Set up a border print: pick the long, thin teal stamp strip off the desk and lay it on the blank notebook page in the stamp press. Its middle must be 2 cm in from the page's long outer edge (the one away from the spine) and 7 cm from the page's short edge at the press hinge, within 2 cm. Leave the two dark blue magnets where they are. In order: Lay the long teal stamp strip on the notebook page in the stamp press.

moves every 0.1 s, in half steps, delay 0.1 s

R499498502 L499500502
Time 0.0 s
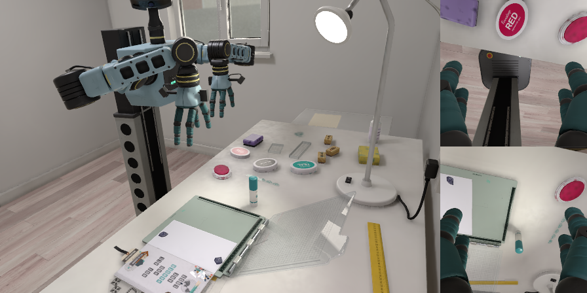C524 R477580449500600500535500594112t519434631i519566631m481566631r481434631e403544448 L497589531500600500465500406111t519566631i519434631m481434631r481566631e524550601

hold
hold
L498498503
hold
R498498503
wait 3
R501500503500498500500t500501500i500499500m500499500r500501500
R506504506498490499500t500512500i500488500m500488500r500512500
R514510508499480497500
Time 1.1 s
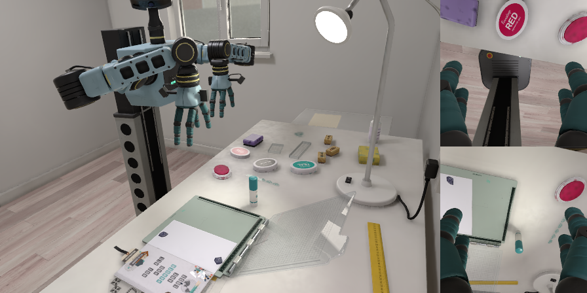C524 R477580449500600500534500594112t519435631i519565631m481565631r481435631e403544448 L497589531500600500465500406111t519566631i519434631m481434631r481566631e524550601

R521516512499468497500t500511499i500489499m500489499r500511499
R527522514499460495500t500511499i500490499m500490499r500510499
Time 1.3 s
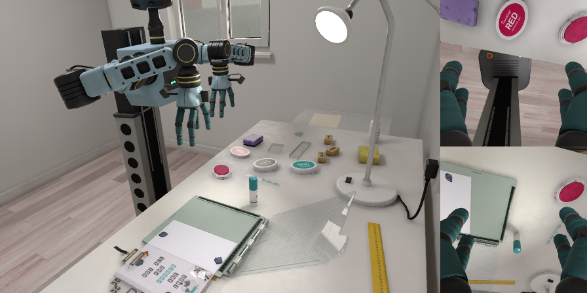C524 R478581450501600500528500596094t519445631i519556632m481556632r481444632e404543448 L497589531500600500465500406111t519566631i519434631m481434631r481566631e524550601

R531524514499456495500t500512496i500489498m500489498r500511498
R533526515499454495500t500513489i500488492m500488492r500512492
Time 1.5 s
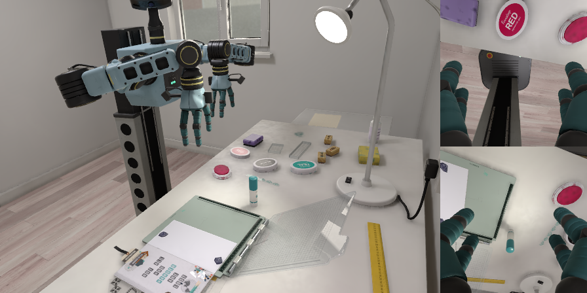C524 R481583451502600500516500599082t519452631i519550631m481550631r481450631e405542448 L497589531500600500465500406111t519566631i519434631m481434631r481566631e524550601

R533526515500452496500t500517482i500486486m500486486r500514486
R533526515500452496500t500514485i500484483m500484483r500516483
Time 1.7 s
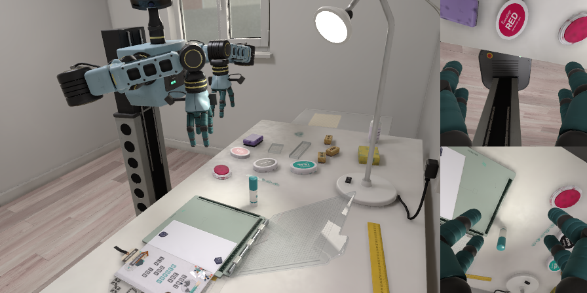C524 R484585452503600500502500600065t519461624i519542627m481542627r481458627e407541448 L497589531500600500465500406111t519566631i519434631m481434631r481566631e524550601

R533526515501452494500t500510489i500487486m500487486r500513486
R533526515500452493500t500508494i500490490m500490490r500510490
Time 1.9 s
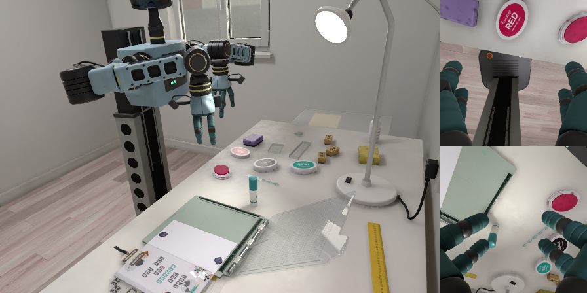C524 R486588453504600501488500599045t519471613i519532617m481532617r481468617e409540448 L497589531500600500465500406111t519566631i519434631m481434631r481566631e524550601

R533526515501452494500t500503497i500492494m500492494r500508494
R533526515501452494500t500503499i500498498m500498498r500502498
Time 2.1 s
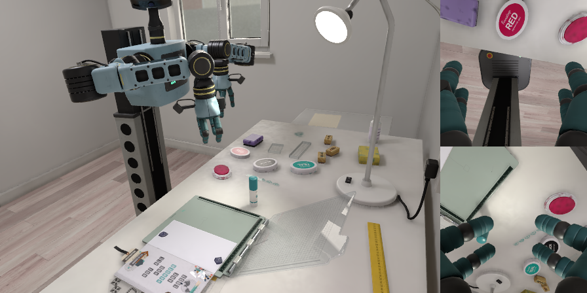C524 R489590454505600502474500597035t519476610i519526611m481526611r481474611e411539447 L497589531500600500465500406111t519566631i519434631m481434631r481566631e524550601

R533526515501452494500i500497499m500497499r500503499
R533526515501454494500t500504498i500496498m500496498r500504498
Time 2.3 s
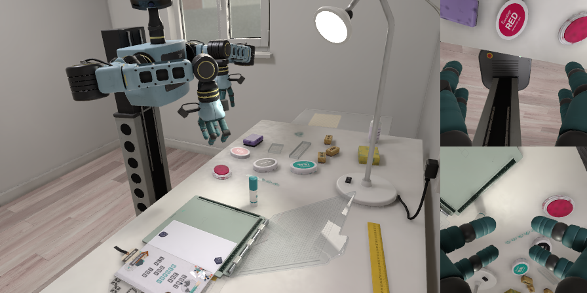C524 R492592455506600503460499592031t519477609i519524610m481524610r481476610e413539447 L497589531500600500465500406111t519566631i519434631m481434631r481566631e524550601

R533526515501454494500t500501500i500500499m500500499r500500499
R533526515502454497500i500499500m500499500r500501500
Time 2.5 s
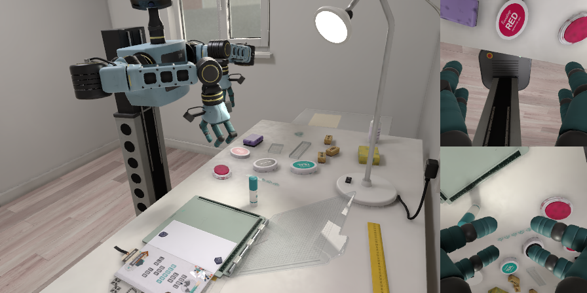C524 R495595456507600505448500585027t519479608i519522609m481522609r481478609e416538447 L497589531500600500465500406111t519566631i519434631m481434631r481566631e524550601

R533526515502452497500
R533524515503452495500
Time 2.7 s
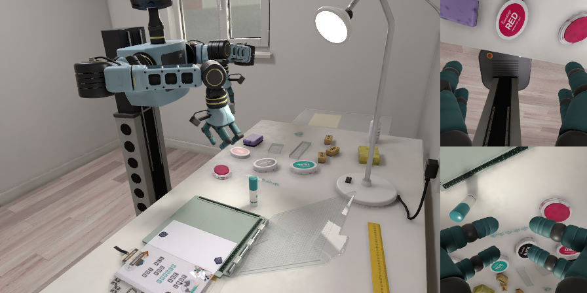C524 R498597457507600507437499577028t519478609i519523609m481523609r481477609e419537447 L497589531500600500465500406111t519566631i519434631m481434631r481566631e524550601

R531526514503452495500
R533526515503452495500
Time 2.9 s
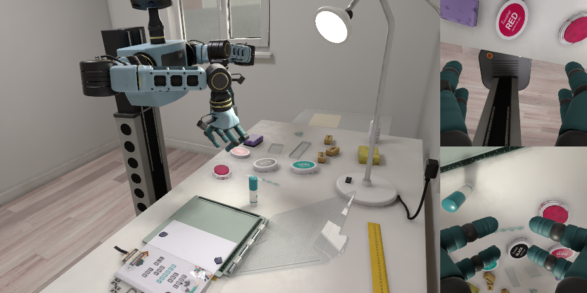C524 R501600458507599509426500567028t519478609i519522609m481522609r481478609e422537447 L497589531500600500465500406111t519566631i519434631m481434631r481566631e524550601

R534526513503452495500
R534526513504454498500
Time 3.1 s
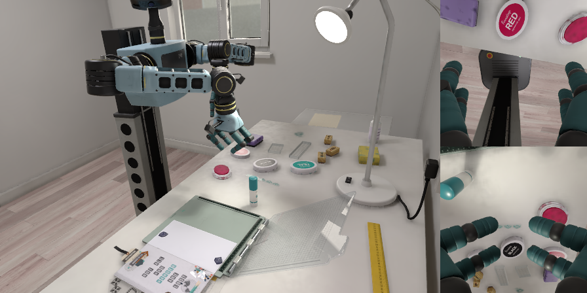C524 R504602459507599511417500556028t519478609i519522609m481522609r481478609e425537447 L497589531500600500465500406111t519566631i519434631m481434631r481566631e524550601

R533526515504454498500
R533526515504454498500
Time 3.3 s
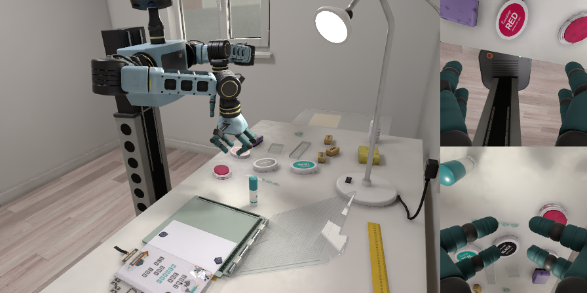C524 R507604460506599513410499544028t519478609i519522609m481522609r481478609e430537448 L497589531500600500465500406111t519566631i519434631m481434631r481566631e524550601

R533526515504452498500
R533526515504452498500e551500512
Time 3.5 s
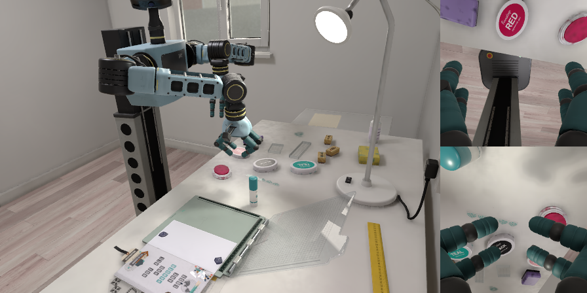C524 R510607462504599515405499531028t519478609i519522609m481522609r481478609e434537449 L497589531500600500465500406111t519566631i519434631m481434631r481566631e524550601

R533526515504452498500
R533526515504452498500
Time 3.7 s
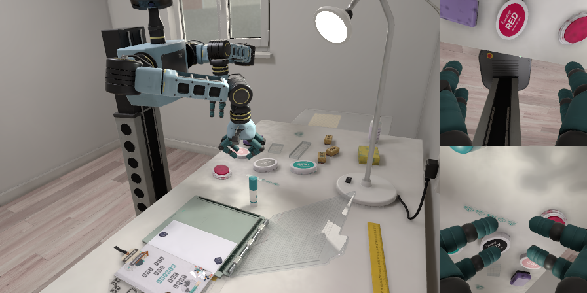C524 R513609463502599517402499517028t519478609i519522609m481522609r481478609e438537450 L497589531500600500465500406111t519566631i519434631m481434631r481566631e524549601

R532528512505452499500
R532528512505454499500
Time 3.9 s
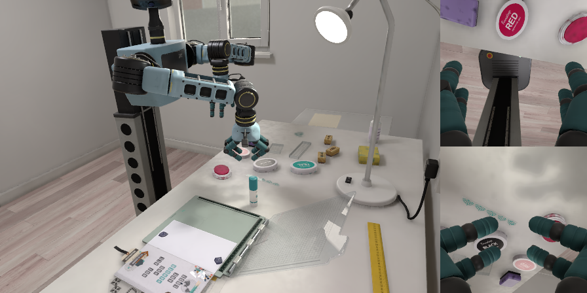C524 R516612464500598518400500503028t519478609i519522609m481522609r481478609e443538451 L497589531500600500465500406111t519566631i519434631m481434631r481566631e524549601

R531528514504454500500
R533528515503454499500
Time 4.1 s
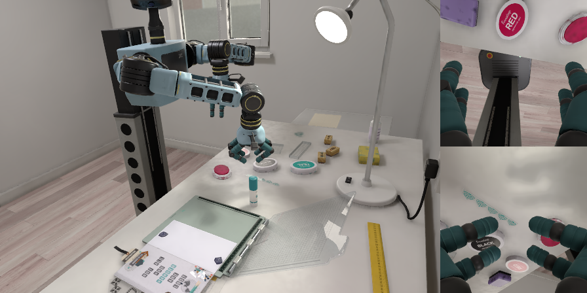C524 R519614465497598520401500489028t519478609i519522609m481522609r481478609e447540453 L497589531500600500465500406111t519566631i519434631m481434631r481566631e524549600

R533530515503452499500
R531530514504452500500
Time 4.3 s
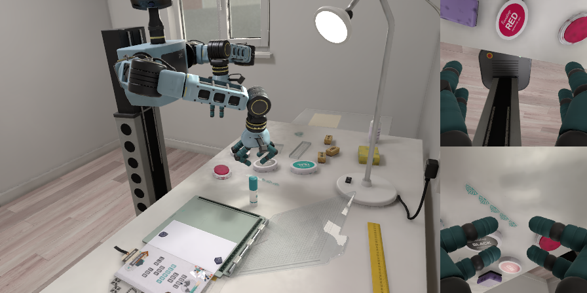C524 R521617466494598521403499475028t519478609i519522609m481522609r481478609e452542455 L497589531500600500465500406111t519566631i519434631m481434631r481566631e524549600

R531530514504452500500
R530530513504452500500
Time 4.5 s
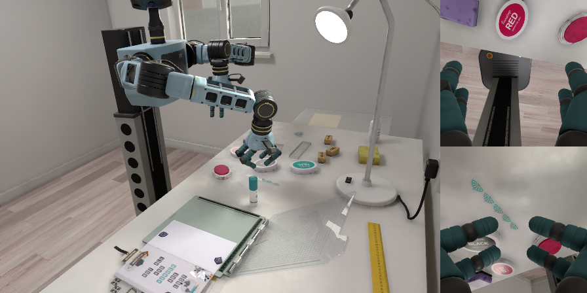C524 R524619467491597521408500462028t519478609i519522609m481522609r481478609e457544458 L497589531500600500465500406111t519566631i519434631m481434631r481566631e524549600

R529530515503452502500
R529532515502454501500
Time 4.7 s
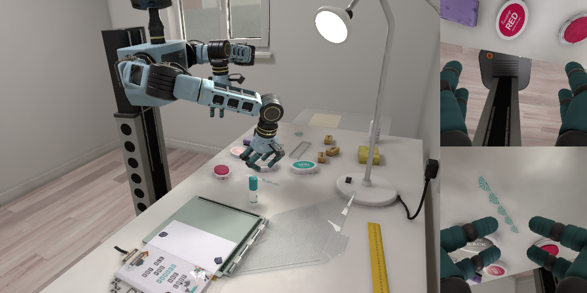C524 R527622468487597521414500449028t519478609i519522609m481522609r481478609e461547461 L497589531500600500465500406111t519566631i519434631m481434631r481566631e524549600

R529530515502456501500
R525528513502458501500
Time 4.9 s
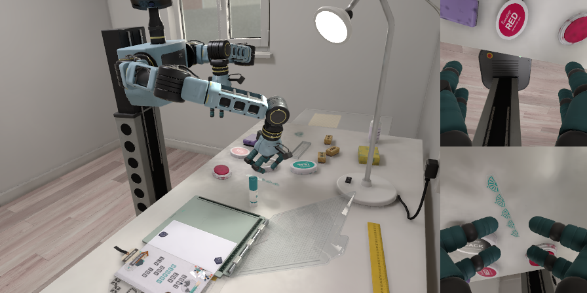C524 R529625469484597520422500438028t519478609i519522609m481522609r481478609e466549465 L497589531500600500465500406111t519566631i519434631m481434631r481566631e524549600

R522524511502464501500
R515520509502472501500
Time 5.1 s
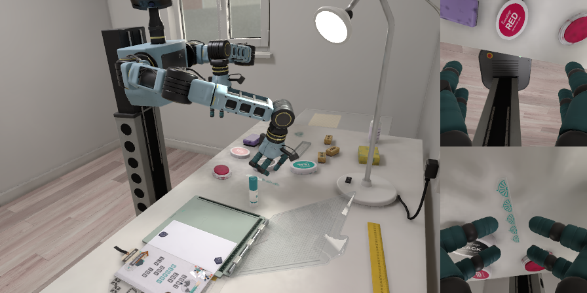C524 R532628469481596519430500428028t519478609i519522609m481522609r481478609e470552469 L497589531500600500465500406111t519566631i519434631m481434631r481566631e524549600

R508512507500482500500
hold
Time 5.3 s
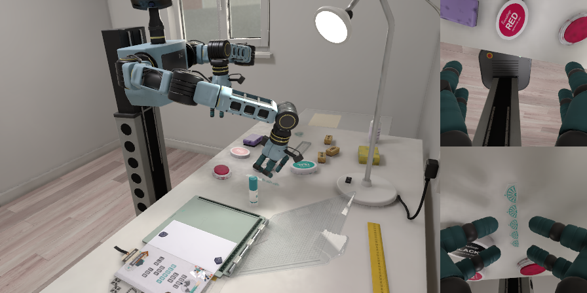C524 R533629470479596518436500423028t519478609i519522609m481522609r481478609e472554472 L497589531500600500465500406111t519566631i519434631m481434631r481566631e524549600

hold
R499498502
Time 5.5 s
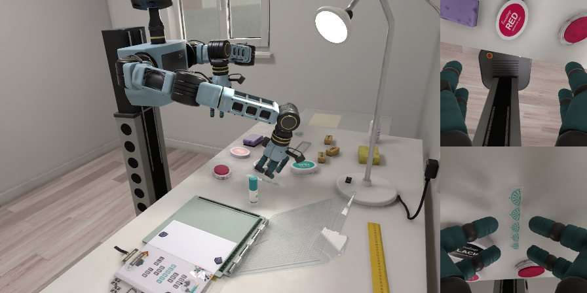C524 R533630470478596517438500422028t519478609i519522609m481522609r481478609e472554472 L497589531500600500465500406111t519566631i519434631m481434631r481566631e524549600

hold
hold
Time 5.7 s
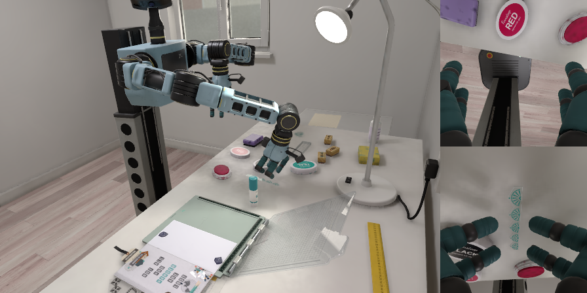C524 R533630470479596517438500421028t519478609i519522609m481522609r481478609e472554472 L497589531500600500465500406111t519566631i519434631m481434631r481566631e524549600

hold
R496500502t500505500i500495500m500495500r500505500
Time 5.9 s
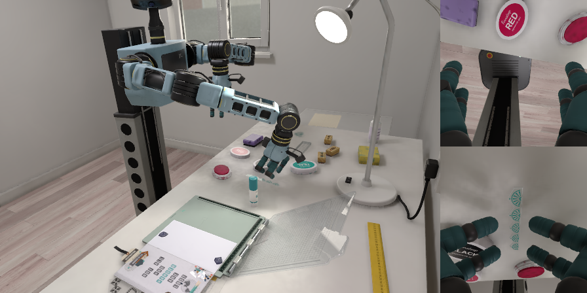C524 R533630470479596517438500422028t519478609i519522609m481522609r481478609e473554472 L497589531500600500465500406111t519566631i519434631m481434631r481566631e524549600

R496504502
R497508501t500503500i500497500m500497500r500503500
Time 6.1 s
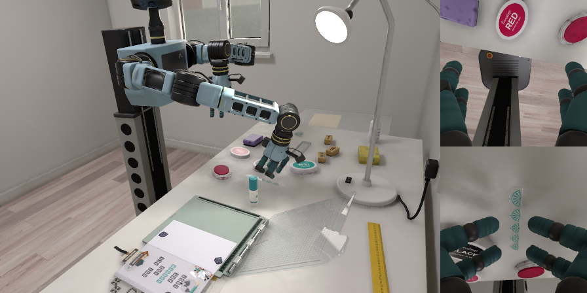C524 R533630470479596517438500422021t519482609i519519609m481519609r481481609e472554472 L497589531500600500465500406111t519566631i519434631m481434631r481566631e524549600

R499512502t500504498i500494497m500494497r500506497
R499512502500502500500t500501500i500499500m500499500r500501500
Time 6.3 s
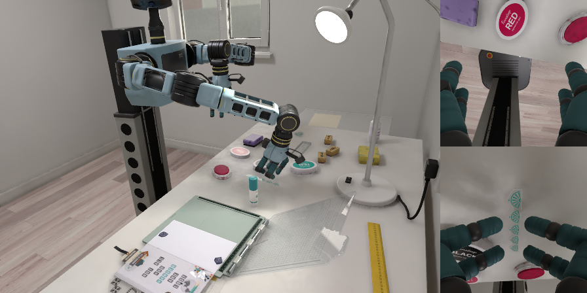C524 R533631470479596517438500422018t519483609i519517609m481517609r481483609e473555473 L497589531500600500465500406111t519566631i519434631m481434631r481566631e524549600

R498512503t500504498i500494497m500494497r500506497
R496512502t500500501i500501501m500501501r500499501
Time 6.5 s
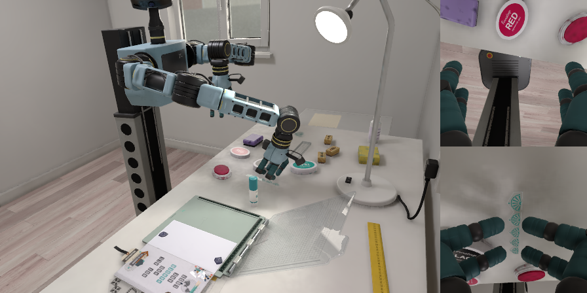C524 R533633470479596517437500422015t519484608i519515608m481515608r481485608e473556473 L497589531500600500465500406111t519566631i519434631m481434631r481566631e524549600

R496512502i500501501m500501501r500499501
R497512501
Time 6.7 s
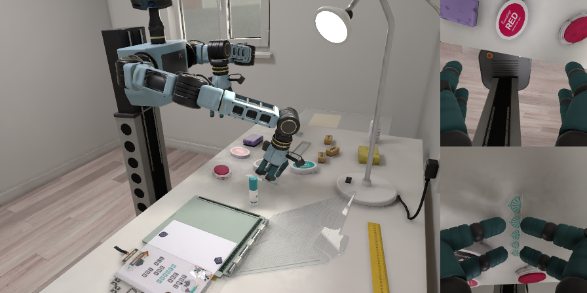C524 R533634470479596517437500422014t519485609i519515608m481515608r481485608e473556474 L497589531500600500465500406111t519566631i519434631m481434631r481566631e524549600

R499512502
R498512503
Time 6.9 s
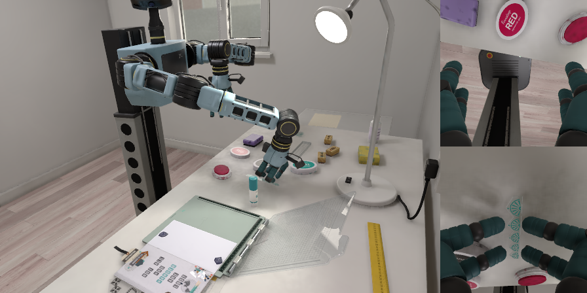C524 R533635470479596517437500422015t519484609i519516609m481516609r481484609e474557474 L497589531500600500465500406111t519566631i519434631m481434631r481566631e524549600

R498512503
R496512502
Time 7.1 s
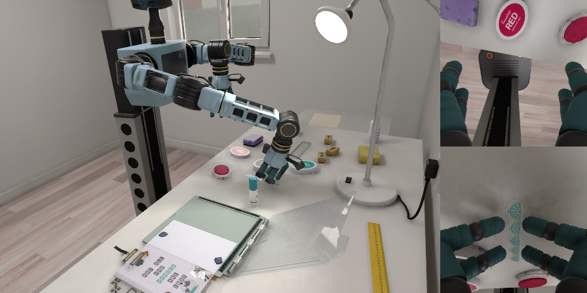C524 R533636470479596517437500422015t519484609i519516609m481516609r481484609e474558475 L497589531500600500465500406111t519566631i519434631m481434631r481566631e524549600

R496512502
R496512502
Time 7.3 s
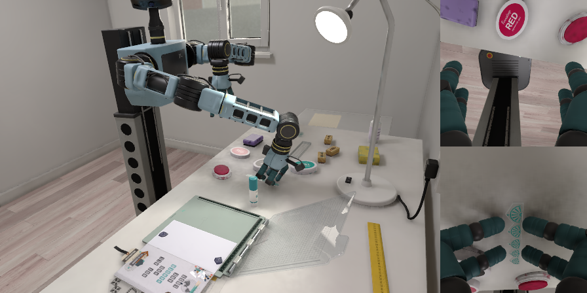C524 R533637470479596517437500422016t519484609i519516609m481516609r481484609e474559476 L497589531500600500465500406111t519566631i519434631m481434631r481566631e524549600

R498512503
R496498502
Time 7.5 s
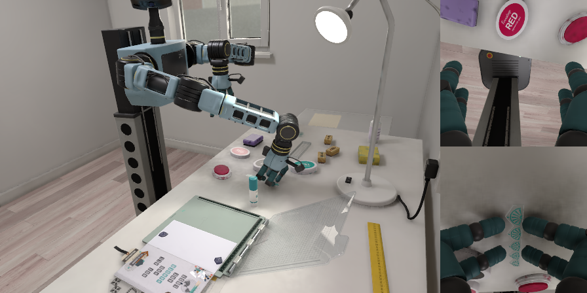C524 R533638470479596517437500422015t519485608i519516608m481516609r481484609e474559476 L497589531500600500465500406111t519566631i519434631m481434631r481566631e524549600

R496496502t500499501
Rt500498501
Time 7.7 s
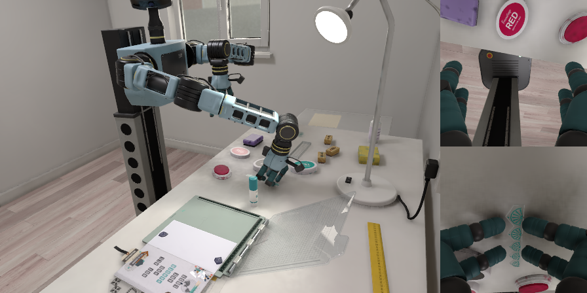C524 R533638470479596517437500422015t519485608i519516608m481516609r481484609e474559476 L497589531500600500465500406111t519566631i519434631m481434631r481566631e524550600

Rt500498501i500501501
hold
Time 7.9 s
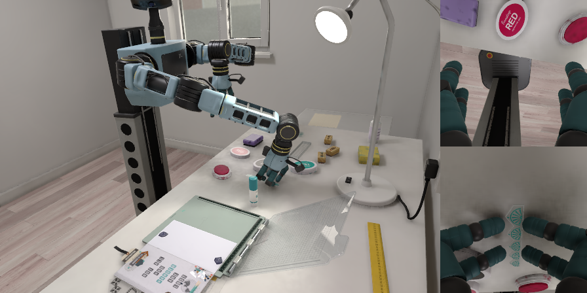C524 R533638470479596517437500422016t519484609i519516609m481516609r481484609e474559475 L497589531500600500465500406111t519566631i519434631m481434631r481566631e524549600

Rt500499501
Rt500504500i500495500m500495500r500505500
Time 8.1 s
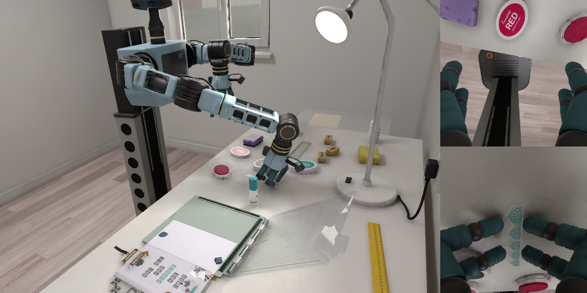C524 R533638470479596517437500422017t519483609i519517609m481516609r481484609e474559475 L497589531500600500465500406111t519566631i519434631m481434631r481566631e524549600

Rt500505500
Rt500505500i500495500m500495500r500505500
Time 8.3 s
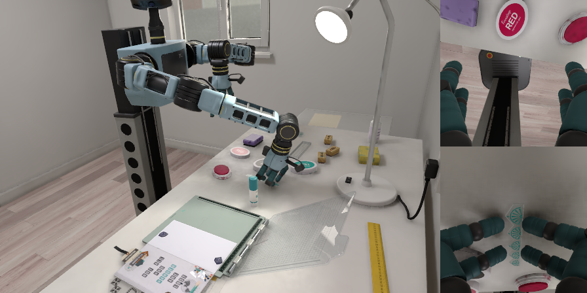C524 R533638470479596517437500422011t519486609i519513609m481513609r481487609e474559475 L497589531500600500465500406111t519566631i519434631m481434631r481566631e524549600

Rt500505500i500495500m500495500r500505500
Rt500505500i500495500m500495500r500505500
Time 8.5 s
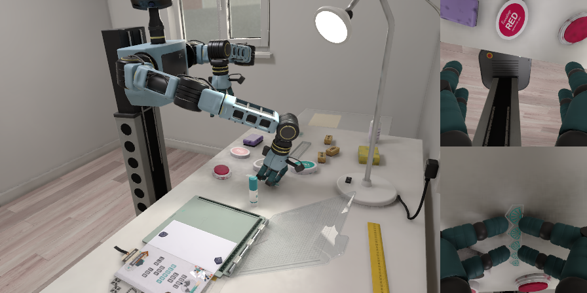C524 R533638470479596517437500422007t519489609i519512609m481511609r481489609e474559475 L497589531500600500465500406111t519566631i519434631m481434631r481566631e524549600

Rt500503500i500495500m500495500r500505500
Rt500500499i500499499m500495500r500505500
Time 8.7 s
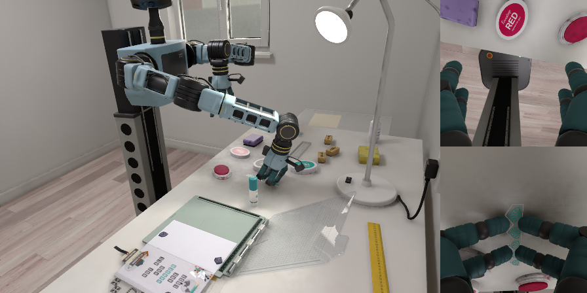C524 R533637470479596517437500422007t519489610i519512610m481508609r481492609e474559475 L497589531500600500465500406111t519566631i519434631m481434631r481566631e524549600

Rt500502498i500497497m500499499r500501499
Rt500504497i500494496m500498497r500502497
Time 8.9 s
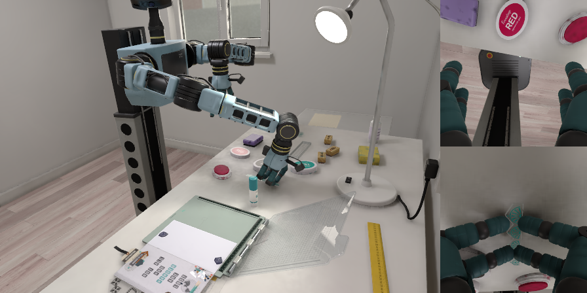C524 R533637470479596517437500422007t519489610i519512610m481507609r481493609e474559475 L497589531500600500465500406111t519566631i519434631m481434631r481566631e524549600

Rt500506496i500492495m500496495r500504495
hold
hold
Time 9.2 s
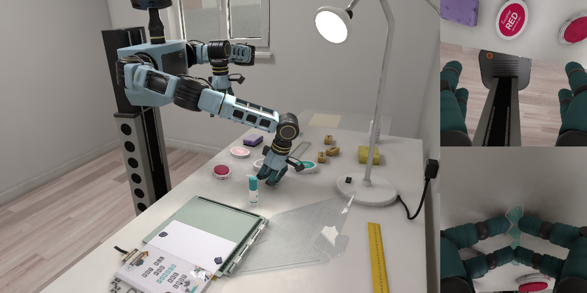C524 R533637470479596517437500422007t519489610i519512610m481506607r481494607e474559475 L497589531500600500465500406111t519566631i519434631m481434631r481566631e524549600

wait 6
R499498502
R499496502
R499494502
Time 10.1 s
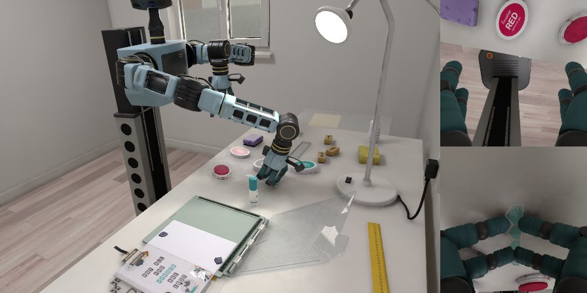C524 R533637470479596517437500422007t519489610i519512610m481506607r481494607e474559476 L497589531500600500465500406111t519566631i519434631m481434631r481566631e524549600

hold
R497492501
hold
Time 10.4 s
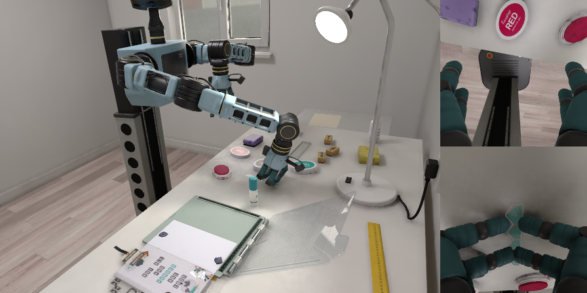C524 R533637470478596517437500422007t519489610i519512610m481506607r481494607e474559476 L497589531500600500465500406111t519566631i519434631m481434631r481566631e524549600

R496490502
R498490503
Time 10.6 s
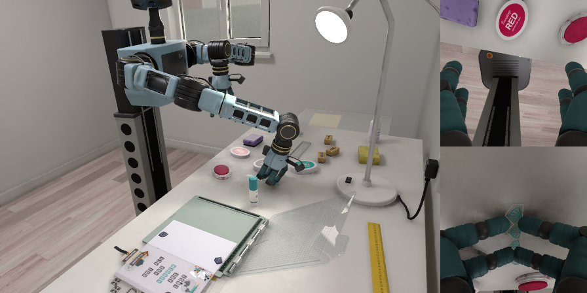C524 R533637470478596517437500422007t519489610i519512610m481506607r481494607e474558475 L497589531500600500465500406111t519566631i519434631m481434631r481566631e524549600

R498490503
R498488503
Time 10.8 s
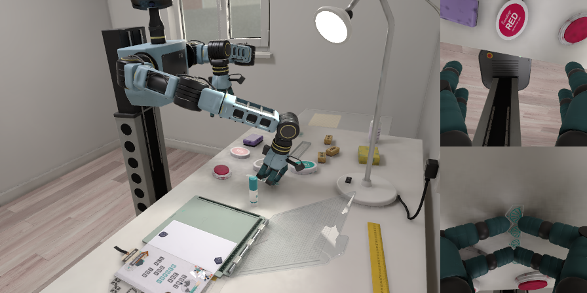C524 R533637470478596517437500422007t519489610i519512610m481506607r481494607e474558475 L497589531500600500465500406111t519566631i519434631m481434631r481566631e524549600

R496488502
R495488504
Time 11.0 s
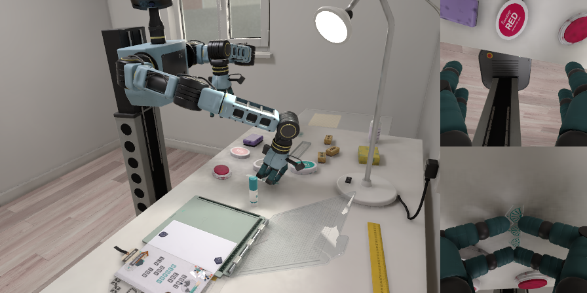C524 R533636470479596517437500422007t519489610i519512610m481506607r481494607e473558475 L497589531500600500465500406111t519566631i519434631m481434631r481566631e524549600

R495488504
R495488504
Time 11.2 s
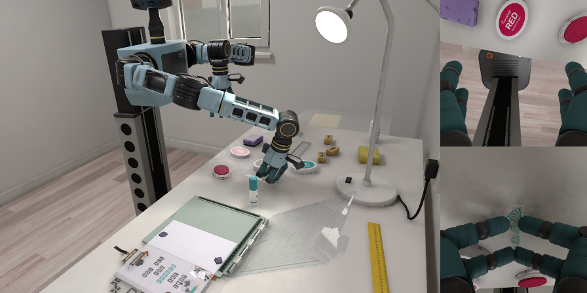C524 R533635470479596517437500422007t519489610i519512610m481506607r481494607e473557474 L497589531500600500465500406111t519566631i519434631m481434631r481566631e524549600

R495488504
R495488504
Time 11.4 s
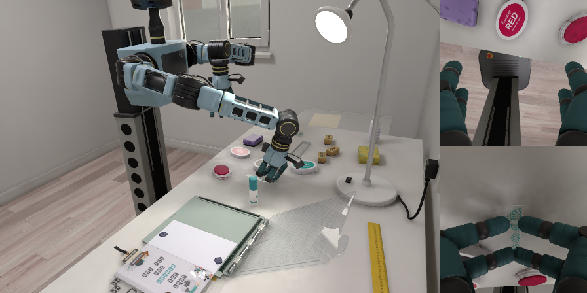C524 R533634470479596517437500422007t519489610i519512610m481506607r481494607e473556473 L497589531500600500465500406111t519566631i519434631m481434631r481566631e524549600

R495488504t500504497i500494496m500498499r500502499
R495488504t500503498i500496497m500500501r500500501
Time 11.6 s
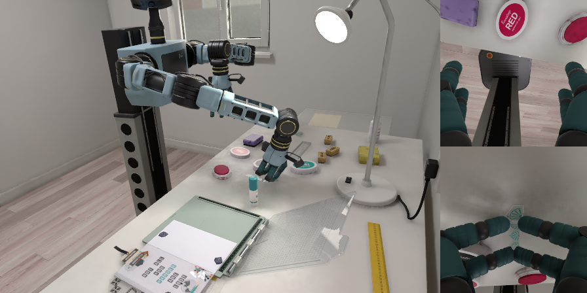C524 R533633470479596517437500422007t519489610i519512610m481506607r481494607e472556472 L497589531500600500465500406111t519566631i519434631m481434631r481566631e524549600

R495488504
R495488504i500495497m500499500r500501500
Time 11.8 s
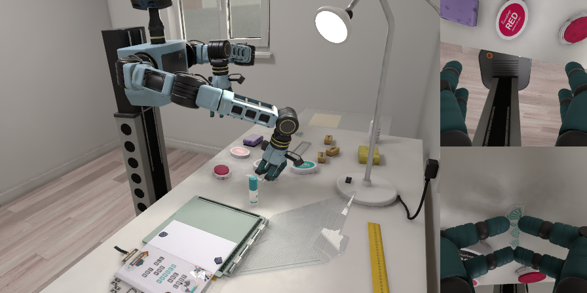C524 R533633471479596517437500422007t519489610i519512610m481507608r481493608e472555472 L497589531500600500465500406111t519566631i519434631m481434631r481566631e524549600

R495488504m500499499r500501499
R495488504
